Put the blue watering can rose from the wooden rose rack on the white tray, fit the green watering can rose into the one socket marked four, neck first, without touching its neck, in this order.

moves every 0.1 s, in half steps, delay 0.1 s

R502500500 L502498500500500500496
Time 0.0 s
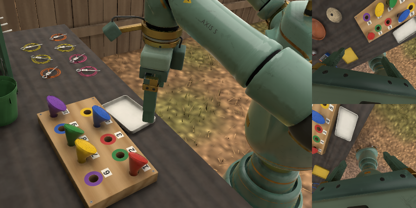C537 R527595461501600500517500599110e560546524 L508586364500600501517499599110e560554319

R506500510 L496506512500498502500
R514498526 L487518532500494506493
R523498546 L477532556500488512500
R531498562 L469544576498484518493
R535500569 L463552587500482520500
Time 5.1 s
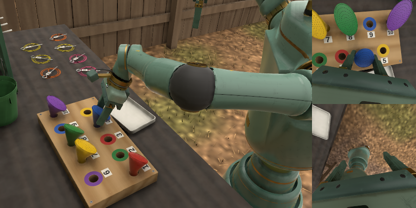C537 R546595498501600500517500599110e585551557 L469646418459591489473500596049e526575363

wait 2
L502486498
L502470498
L500452500
L502442502
L506438506500498500500
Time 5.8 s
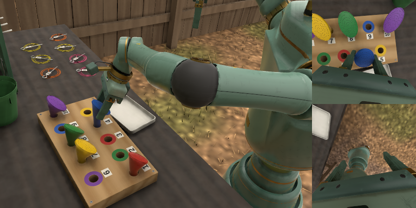C537 R546595498501600500517500599110e585551557 L469639418459591489473500596049e527573362

L514442514500496500500
L531462538500486500500
L551484559500476500500
L561494573498472500500
L563498575498472500500
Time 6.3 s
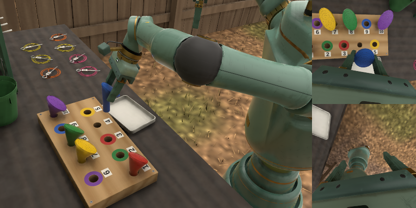C537 R546595498501600500517500599110e585551557 L477629427461591484461499592049e527564369

L559508569500474500500
L553520559500476500500
L535538541500486500500
L518554520
L506554506502500500500
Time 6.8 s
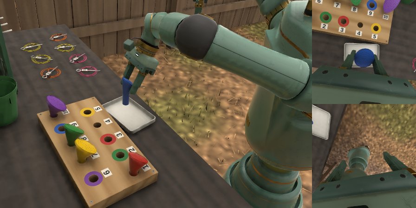C537 R546595498501600500517500599110e585551557 L490635442465590476445500583049e528561388

L502544502
L502524500
hold
hold
hold
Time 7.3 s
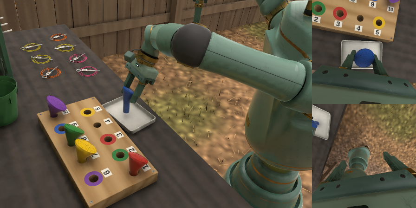C537 R546595498501600500517500599110e585551557 L490642443464591477445500583049e527567390

L500502500
L500506500
L502510500500500498500
L502510500
L500510500
L500510500
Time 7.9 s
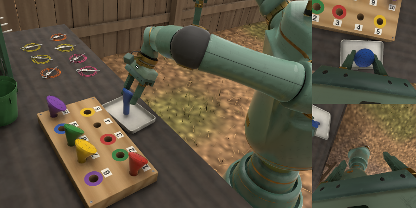C537 R546595498501600500517500599110e585551557 L490644443465591477445500583049e527568390

L500508500
L500506500
L500506498
hold
L502504500
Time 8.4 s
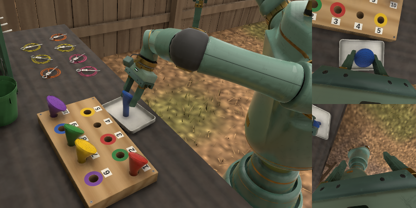C537 R546595498501600500517500599110e585551557 L490647443465591477445500583049e527570390

L502498500
hold
hold
hold
hold
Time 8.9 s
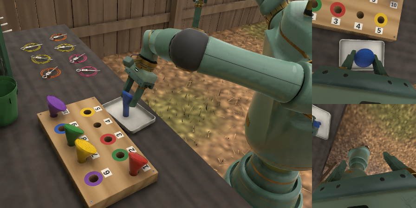C537 R546595498501600500517500599110e585551557 L490647443465591477445500583049e527570390

hold
L500500500500500500523
hold
hold
hold
L504494500
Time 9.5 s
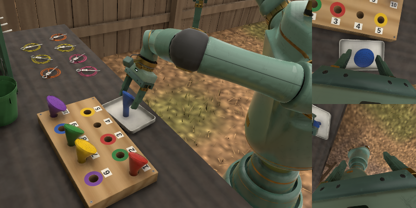C537 R546595498501600500517500599110e585551557 L490647443465591477445500583072e526570390

L506488502
L508476504
L514464508
L516448510
L514434508
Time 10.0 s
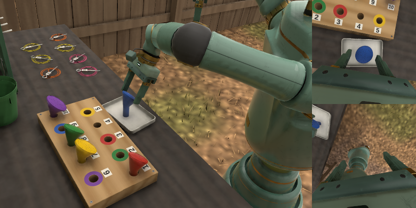C537 R546595498501600500517500599110e585551557 L492641444465591477445500583072e527567390

L506424500
L494424486500496500500
L477444466500492500500
L455472443500488500500
L439492425500486500497
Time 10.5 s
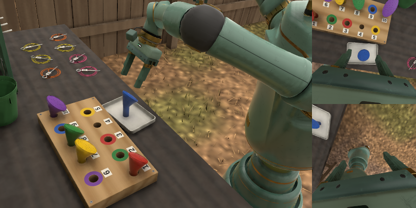C537 R546595498501600500517500599110e585551557 L490624440466591476442500582072e530556387

L435500421500484500500
L435500421500484500500
L435500423498486500500
L437502423498486502500
L437502423500486502500
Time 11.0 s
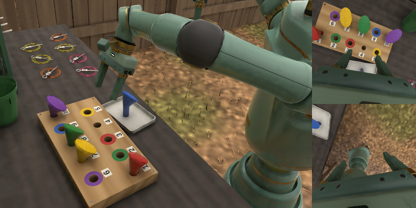C537 R546595498501600500517500599110e585551557 L473624420470591472432500573069e528559376

L439504425500486502497
L445508433500486502500
L461516451498490502500
L478528474498494500500
L492526490
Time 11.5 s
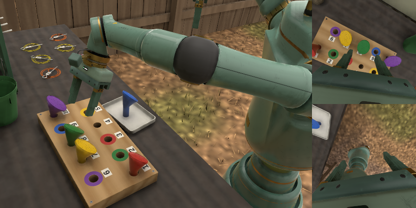C537 R546595498501600500517500599110e585551557 L459628403473591468424500565066e527565371

hold
hold
hold
hold
L496518494500498502500
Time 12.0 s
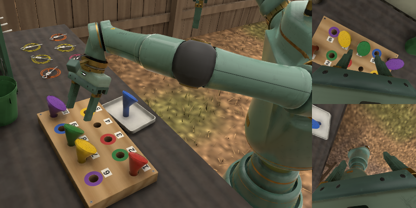C537 R546595498501600500517500599110e585551557 L459630402474591468423500564066e526568372

L492534488
L492544484
L490540484
L490538486
L490536488
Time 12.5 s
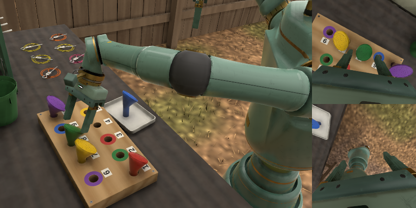C537 R546595498501600500517500599110e585551557 L457639399473591467423500563066e525573371

L492532488
L492528488
L496516494
hold
L502498500
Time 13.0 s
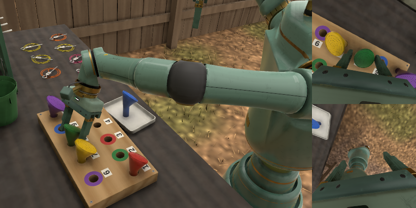C537 R546595498501600500517500599110e585551557 L455647397473591467422500563066e525578371

L500498498500500502460
L500498498500500502460
L502498500500500500460
L502498500500500500490
L500498500500500500490
L500500500500500500490
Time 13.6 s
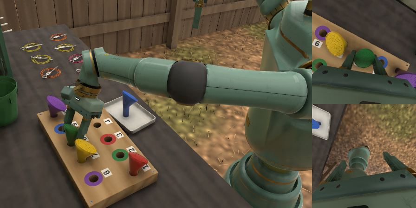C537 R546595498501600500517500599110e585551557 L455646397473590467423500563049e525578371

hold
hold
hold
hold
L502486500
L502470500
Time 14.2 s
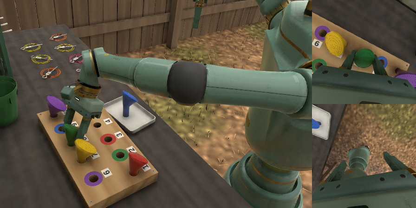C537 R546595498501600500517500599110e585551557 L455646397473590467423500563049e525578371

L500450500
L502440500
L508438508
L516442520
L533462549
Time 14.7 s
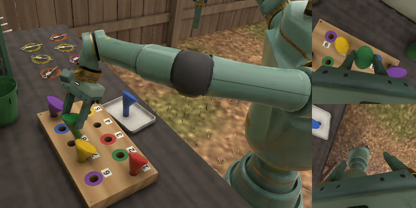C537 R546595498501600500517500599110e585551557 L456633398473591468423499563050e526572370

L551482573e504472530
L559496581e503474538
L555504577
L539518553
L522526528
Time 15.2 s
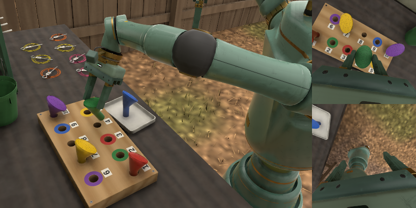C537 R546595498501600500517500599110e585551557 L468630416472590467423500564049e526565377

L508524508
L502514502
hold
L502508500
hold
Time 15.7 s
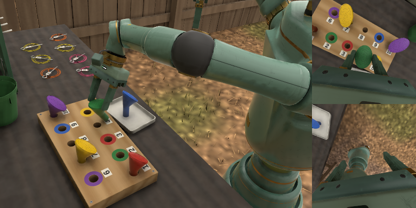C537 R546595498501600500517500599110e585551557 L469634418472590467423499563049e526566379

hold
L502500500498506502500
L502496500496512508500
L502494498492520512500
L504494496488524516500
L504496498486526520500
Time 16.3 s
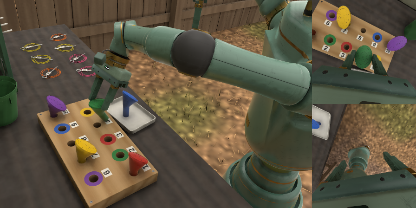C537 R546595498501600500517500599110e585551557 L469633418465587467428498569049e526565377

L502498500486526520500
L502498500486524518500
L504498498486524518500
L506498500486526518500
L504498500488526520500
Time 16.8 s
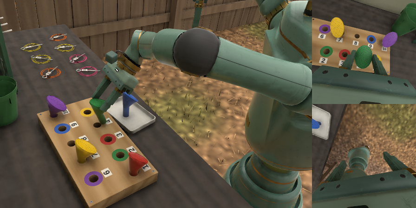C537 R546595498501600500517500599110e585551557 L470633418443575466446497584049e527563375

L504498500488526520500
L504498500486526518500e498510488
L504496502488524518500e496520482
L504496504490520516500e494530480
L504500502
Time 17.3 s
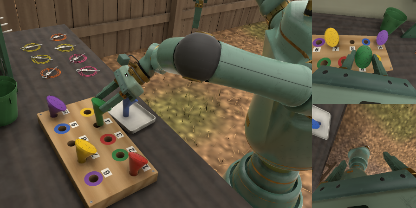C537 R546595498501600500517500599110e585551557 L471632418424560474468501595049e527564370

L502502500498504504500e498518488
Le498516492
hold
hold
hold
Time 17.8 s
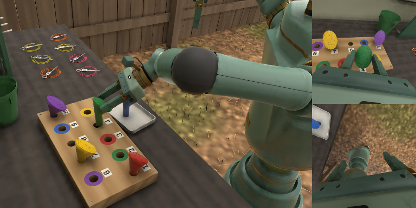C537 R546595498501600500517500599110e585551557 L471632418420556476472502596049e526569368

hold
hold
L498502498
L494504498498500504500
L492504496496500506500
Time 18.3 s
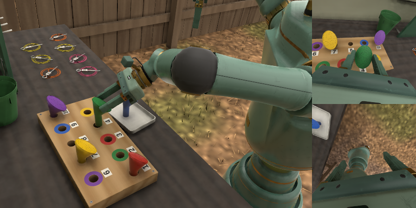C537 R546595498501600500517500599110e585551557 L470633418420555476472502596049e526569368

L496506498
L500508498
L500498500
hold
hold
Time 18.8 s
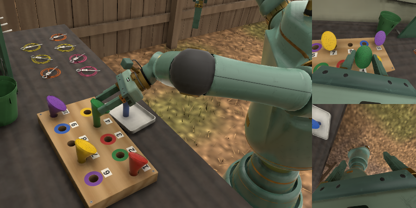C537 R546595498501600500517500599110e585551557 L469633418419553475472503596049e526570368

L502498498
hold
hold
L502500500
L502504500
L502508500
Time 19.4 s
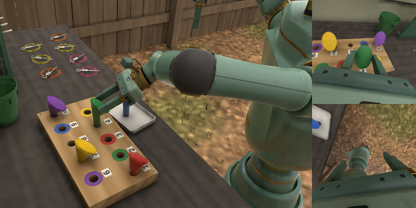C537 R546595498501600500517500599110e585551557 L470633418419553475472503596049e526570368

L502510500e498516498
L502510500500500502500e498518496
L502510500e498516496
L502510500e498514498
L502510500498500502500e498518500
